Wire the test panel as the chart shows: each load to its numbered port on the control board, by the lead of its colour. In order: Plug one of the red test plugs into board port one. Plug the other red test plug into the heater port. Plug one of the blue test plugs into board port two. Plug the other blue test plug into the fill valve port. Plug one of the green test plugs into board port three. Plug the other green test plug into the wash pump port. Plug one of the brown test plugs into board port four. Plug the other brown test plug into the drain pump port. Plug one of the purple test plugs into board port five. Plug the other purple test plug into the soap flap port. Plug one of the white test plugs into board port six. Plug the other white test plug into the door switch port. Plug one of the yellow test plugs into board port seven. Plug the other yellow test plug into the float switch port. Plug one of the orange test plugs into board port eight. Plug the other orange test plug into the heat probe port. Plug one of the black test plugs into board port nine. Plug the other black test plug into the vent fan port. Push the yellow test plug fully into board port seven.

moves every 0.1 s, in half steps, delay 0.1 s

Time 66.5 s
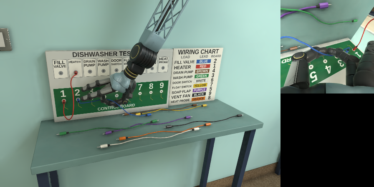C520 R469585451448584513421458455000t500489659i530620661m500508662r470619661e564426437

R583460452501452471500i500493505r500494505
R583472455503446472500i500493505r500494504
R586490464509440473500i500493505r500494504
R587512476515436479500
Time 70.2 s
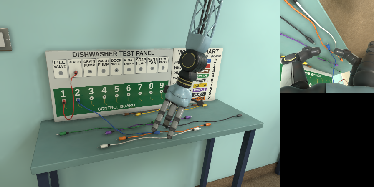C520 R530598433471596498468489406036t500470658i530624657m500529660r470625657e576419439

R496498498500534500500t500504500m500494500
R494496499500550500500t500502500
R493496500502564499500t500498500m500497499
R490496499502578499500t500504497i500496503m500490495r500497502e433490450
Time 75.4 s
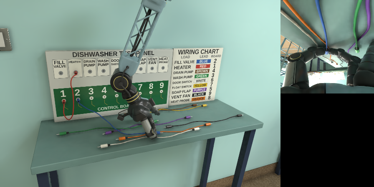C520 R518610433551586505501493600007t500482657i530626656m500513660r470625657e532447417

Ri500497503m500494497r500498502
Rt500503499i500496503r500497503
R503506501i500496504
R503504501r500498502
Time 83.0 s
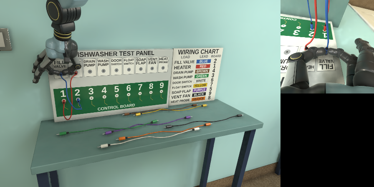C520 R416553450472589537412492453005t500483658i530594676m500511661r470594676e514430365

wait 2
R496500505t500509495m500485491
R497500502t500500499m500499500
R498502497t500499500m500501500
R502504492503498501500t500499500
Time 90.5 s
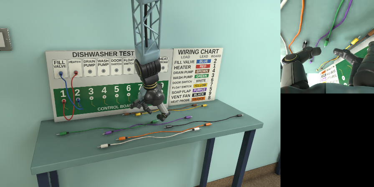C520 R519604459522591536429489570042t500467658i530624657m500532660r470625657e506452361

R490532499514504489500e474596422
R497526499t500498501
R500520500503500498500t500503497m500497495
R498518501t500500499m500495495
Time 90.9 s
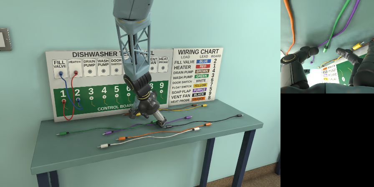C520 R518609459529586542431489571051t500463659i530624657m500537665r470625657e502465351

R496518500t500499501m500495497
R496514500502500503500m500496499
Rt500498504m500495500
Rt500498504m500495500
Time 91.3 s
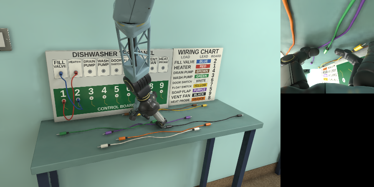C520 R518610459529586542430489571044t500464656i530624657m500531660r470625657e502466351

R496512500504500502500m500495500
Rm500495500
R496514500505500504500m500495500
Rm500495500
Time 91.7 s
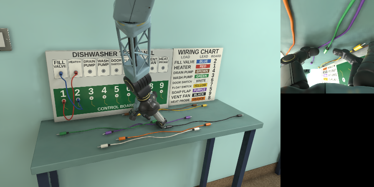C520 R518610458529586543430489571038t500464656i530624657m500525660r470625657e502466350

Rm500495500
Rm500495500
R497514502505502504500m500495500
Rm500495500
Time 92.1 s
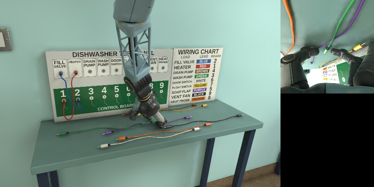C520 R518610458529586543430488571032t500464656i530624657m500519660r470625657e502466350

R496514500506500506500m500495500
Rm500495500
Rm500495500
Rm500495500
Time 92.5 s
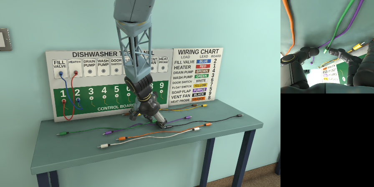C520 R518610458528585544430486570026t500464656i530624657m500513660r470625657e502465350

Rm500495500
Rm500495500
Rm500495500
Rm500495500
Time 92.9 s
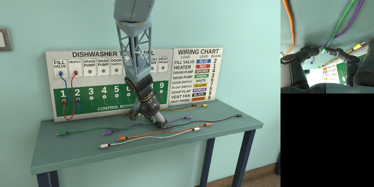C520 R518610458528585544430486570020t500464656i530624657m500507660r470625657e502465350

R497512502t500502501i500499501m500495497r500498501
R497508502t500508498i500495504m500487491r500495504
R497498502t500514496i500493506m500481485r500493506
R498482501t500515495i500492506m500481485r500492506
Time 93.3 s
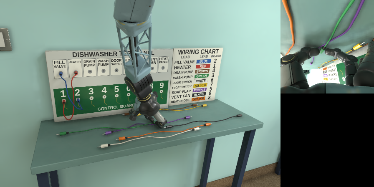C520 R518610459527585544430486570010t500467655i530623658m500500657r470622659e502465350

R500464500i500492506m500483487r500492506
R502448499i500492506r500492506
R502450499501500502500i500492505r500492505
R500470500i500492505r500492505
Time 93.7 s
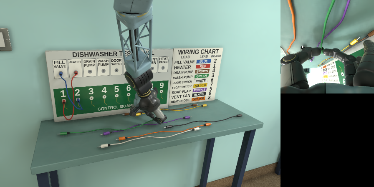C520 R518602458526585545431484570006t500469656i530612667m500498656r470612667e503457348

Ri500492505r500492505
Ri500492505r500492505
Ri500492504r500492504
R501500497i500492504r500494503
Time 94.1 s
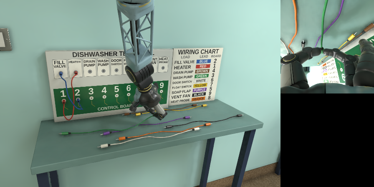C520 R518599459526585545431484570006t500469656i530602673m500498656r470602673e504456348

R497498495500496500500
R489494490500488500500i500496502r500496502
R476488489501476502500
R460482490499464503500
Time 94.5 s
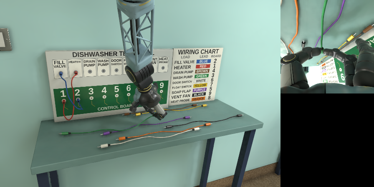C520 R516599457523585547427484566006t500469656i530595676m500498656r470596676e504452348

R441476490499450503500
R429472493500440504500
R420468496499432506500
R418466502497432507500
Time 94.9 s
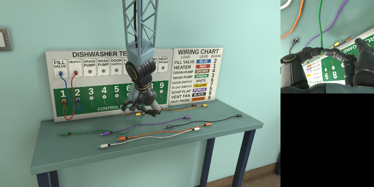C520 R505595455506586552410482539006t500469656i530594676m500498656r470594677e508440354

R421466505497436507500
R426468502496440505500
R422472500496440505500
R408474501496440505500
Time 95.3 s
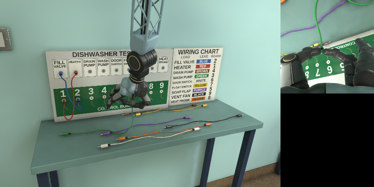C520 R485587454477586545403480489006t500469656i530594676m500498656r470594677e522422381

R398478500496446505500
R395484495495458503500
R399494493495472503500
R406504493497486502500
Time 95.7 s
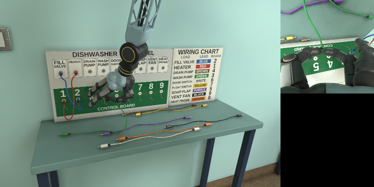C520 R463583453462587532413478457006t500469656i530594676m500498656r470594677e529421395

R419510495
R437510497
R458508501
R476504503499498503500
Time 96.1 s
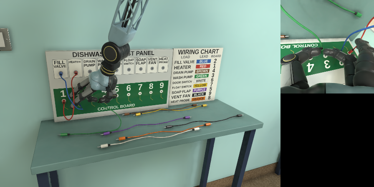C520 R448585452461587530414477454006t500469656i530594676m500498656r470594677e525428394

R488504503
hold
hold
hold
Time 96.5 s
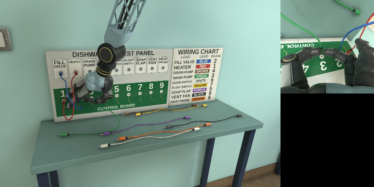C520 R445586453460587530415476453006t500469656i530594676m500498656r470594677e525429395

hold
hold
R502498506501502502500
R502496511503502501500
R504494514503502501500
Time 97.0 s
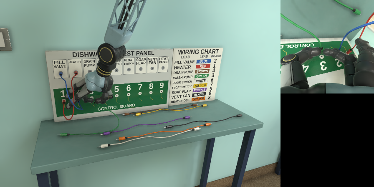C520 R445585454459586530415476454006t500469656i530594676m500498656r470594677e525429395

R506494513503502501500
hold
R502500503
hold
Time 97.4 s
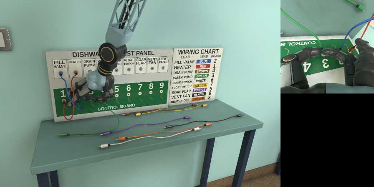C520 R446585456459586532414476454006t500469656i530594676m500498656r470594677e525429395

R500500500
hold
hold
R496500500504500502500
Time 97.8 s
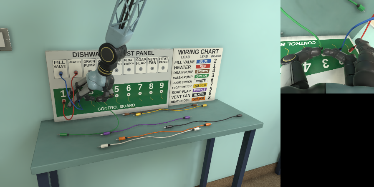C520 R446585456459586532414476454006t500469656i530594676m500498656r470594677e525429394

R490502499505500504500
R489502497504500502500
R493500504503500501500
R496500509
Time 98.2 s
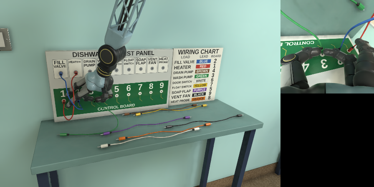C520 R444585456458584534415476453006t500469656i530594676m500498656r470594677e523430392

R496502512
R495502510
R497502507
R498500504
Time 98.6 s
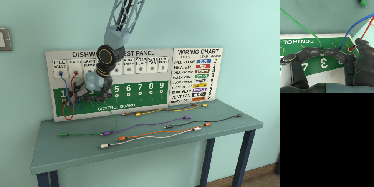C520 R443585458458584534415476453006t500469656i530594676m500498656r470594677e523431393

R494498506
R491496508
R491496508
R490496506
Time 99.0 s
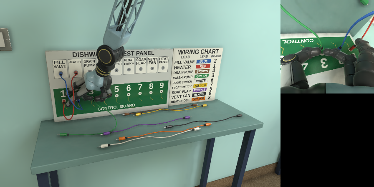C520 R443585459458584534414476454006t500469657i530594676m500498656r470594677e523432393

R493498507
R493498507
hold
hold
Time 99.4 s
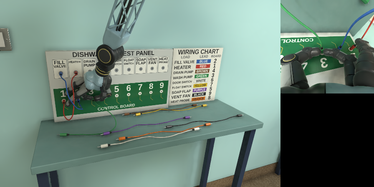C520 R442585459458584534415476454006t500469657i530594676m500498656r470595677e523432394

R495498503t500510496m500488491
R497498502t500503499m500496497
R500498500t500500501m500500499
R503500498m500501500
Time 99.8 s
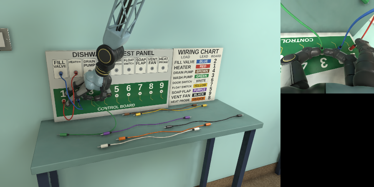C520 R442585459458584534415476453006t500469657i530594676m500498657r470594677e523432394

R508502495t500499503
R512504493t500499503m500501500
R511504491t500497507m500504500
R507504493t500493510i500511494m500510501r500512494
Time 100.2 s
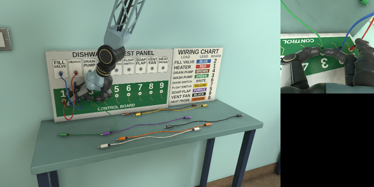C520 R444585458458584534415476453009t500468660i530594676m500500657r470594677e523431393

R505502497t500494507i500519489m500517502r500517491
Rt500495502i500520488m500515502r500521487
Rt500497498i500518488m500513502r500518487
Rt500498497i500512491m500511501r500513490
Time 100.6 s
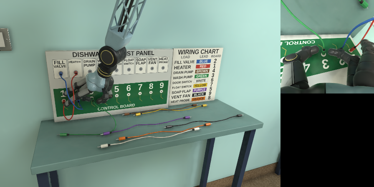C520 R445586457458584534415476453032t500461667i530614665m500516659r470613666e523431393

R499500498t500501495i500508493m500505501r500509493
R498506494t500506493
R496510490t500509494m500497500
R495512489t500511496m500495500
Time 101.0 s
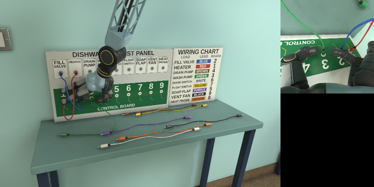C520 R445587457458584534415476453036t500464660i530624657m500523660r470624658e522432392

R496508490500498500500t500509498i500501500m500495500
R500504493t500509499m500495500
Rt500510500
Rt500500499m500496498r500501499
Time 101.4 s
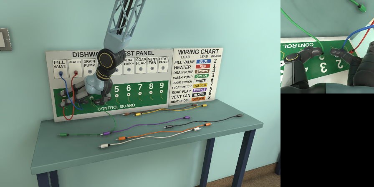C520 R444588455458584534415476453020t500474658i530625656m500517660r470623658e522432391

Rt500504497i500496504m500489495r500498502
Rt500509494i500493506m500481490r500495504
R498500501t500515492i500491507m500477486r500492506
Rt500514493i500492506m500482489r500492507
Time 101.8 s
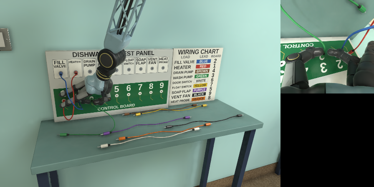C520 R444588455458584534415476453000t500481655i530620661m500504654r470618663e522432392

R500500500t500510497i500492506m500488495r500494504
Rt500509498i500492505m500490497r500497502
R499498503t500510497i500492505m500488495r500495503
R499498506t500513494i500492505m500484491r500494504
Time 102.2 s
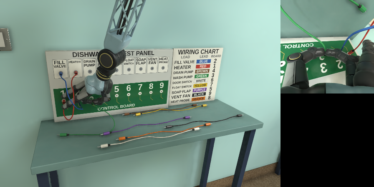C520 R444588455458584534415476453000t500483656i530609669m500503656r470610669e522432392

R497496507t500511495i500492505m500486493r500496502
Rt500509496i500494503m500489495r500499500
Rt500507497i500499500m500492497r500502498
Rt500505498i500505497m500496499
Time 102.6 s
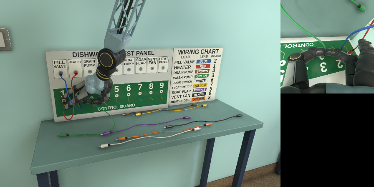C520 R444588455458584534415476453000t500483657i530601674m500503657r470605672e522432391

Rt500503500i500509495m500498501r500505497
Rt500503499i500510494r500507496
Rt500504499i500508495m500497500r500507496
Rt500505498m500496499r500504497
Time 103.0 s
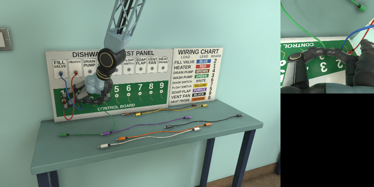C520 R444588455458584534415476453000t500483658i530610668m500504658r470612667e522432391

Rm500495498r500503498
Rt500506498
Rt500506497m500494497r500501499
Rt500507497i500499500m500493497r500502499
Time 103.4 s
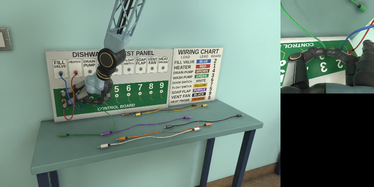C520 R444588455458584534415476453000t500483658i530614666m500504658r470616665e522432391

Ri500498501m500492497
Rt500507496m500492496r500499500
Rt500508496i500498501m500491495r500499501
Rt500509496m500490495
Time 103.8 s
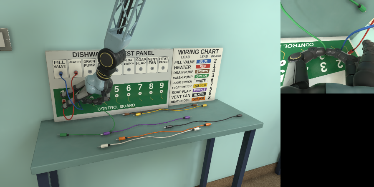C520 R444588455458584534415476453000t500483658i530611667m500503658r470613666e522432391

R497500507i500498502r500502498
R503502508t500509495i500498501m500489494
R505502508t500510495i500498502m500488494
Rt500509495i500498501m500489494r500503498
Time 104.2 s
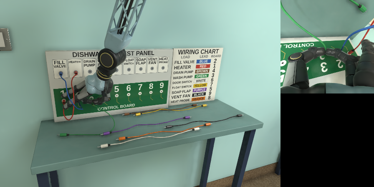C520 R445588455458584534415476453000t500483658i530609669m500503658r470611668e522432392

R499498510t500507496m500492496
R499498513t500505498i500501499m500495499r500505496
R497498518t500504498i500505497m500497499r500505496
R495496522i500506496r500505496
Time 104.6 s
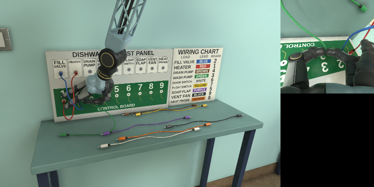C520 R445588455458584534415476453000t500483658i530609669m500504658r470614666e522432392

R494496525i500506496m500496499
R494496528
R494496528
R493498523
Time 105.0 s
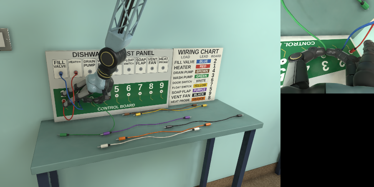C520 R445587457458584534415476453000t500483658i530615665m500505658r470617663e523432394

hold
Rt500505498m500493499
Rt500506498i500499501m500492498r500501499
R496498517
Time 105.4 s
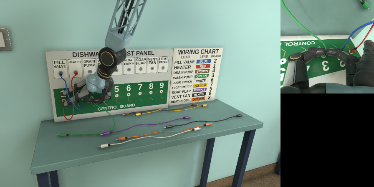C520 R445587457458584534415476453000t500483658i530615665m500505658r470617664e523432394

R497502511t500507497i500497502m500491497r500501499
R498504504
R498504501i500498501m500489495r500502499
R500502500497500499500m500490496r500503497
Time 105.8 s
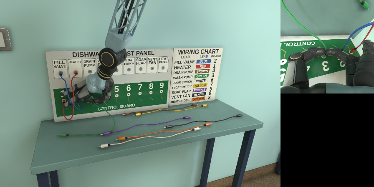C520 R445588457457584534415476453000t500483658i530612667m500505658r470616665e522432393

Rt500503497i500504497m500498498r500504497
R501500502t500496499i500510493m500510501r500507494
R500500500t500493500i500511491m500517502r500507494
R499500498t500493500i500508493m500517502
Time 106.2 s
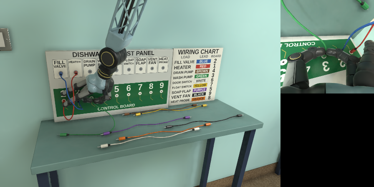C520 R445588457458584533415476453009t500480657i530622660m500513659r470622659e523432394

Rm500510501
R501500502t500498500i500503497m500503500
R504502502499500503500t500501500i500503497m500498500
R509506504495498510500i500503497m500498500
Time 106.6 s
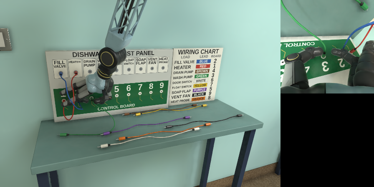C520 R445588457457584533415475453022t500476657i530620662m500522660r470624657e523432395

R511512503489496516500t500504500i500505495m500498500
R508516505485492517500t500501500
R503520501480490513500t500501500i500504496m500497499r500497502
R500518500481490512500i500506495m500498500r500500499e577530615
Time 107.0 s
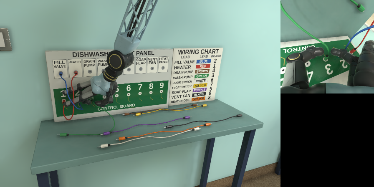C520 R446591456448582523420463453018t500478658i530619662m500519660r470623658e535434414

R501514502486494511500t500504500m500495500r500501499e563530588
R502512499489496512500e548526564
R500506500494498509500t500504500m500495500e529518538
R503502498498500504500t500504500m500495500
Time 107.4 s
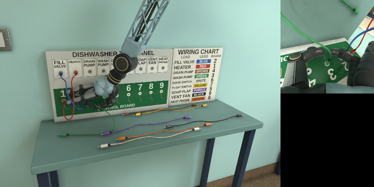C520 R446593456442580516424454454011t500481658i530624657m500515660r470625657e542438425

R506498494499504503500m500495500
R509496492499506503500t500504500m500495500
R518498491498510504500t500504500m500495500
R530496491498512504500t500504500
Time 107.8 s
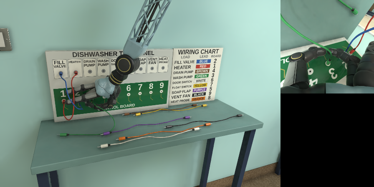C520 R448593455441579517423452458000t500486658i530625657m500509660r470625657e542437425

R543494497498514504500t500504500
R555492505498512501500t500505500m500495500
R571492515499508498500t500505499
R578486519500504496500t500505499m500494499
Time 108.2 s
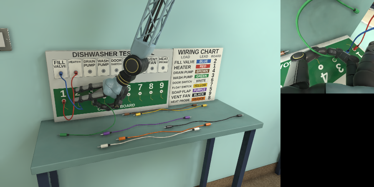C520 R457592455441578521421450464000t500489659i530625657m500508662r470625657e543433423

R587480518498498494500t500506499
R592478518497492492500
R590474515497484488500t500503497i500499501m500493496r500498502
R583470512497474483500t500503497i500496503m500492495r500494505
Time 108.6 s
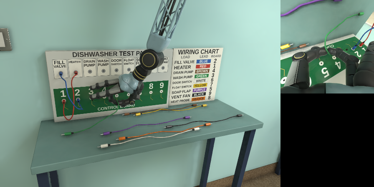C520 R477587459445582518420455461000t500490660i530625657m500509663r470624657e557424430

R573468506497468481500i500494505r500493506
R565470506497466481500i500495504r500492506
R559474503499466479500i500493506r500493506
R565478506502460480500i500493505r500494504
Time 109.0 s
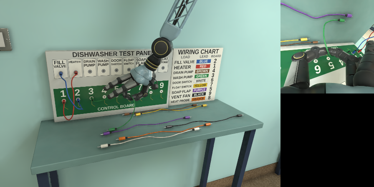C520 R492581460454589506425466443000t500489659i530618663m500508662r470616664e579419441

R577486506508450479500i500496503e621516556
R588500508512442478500r500499501e605522547
R587518507514438482500i500498501r500499501e580526537
R578534508516444488500e559526529
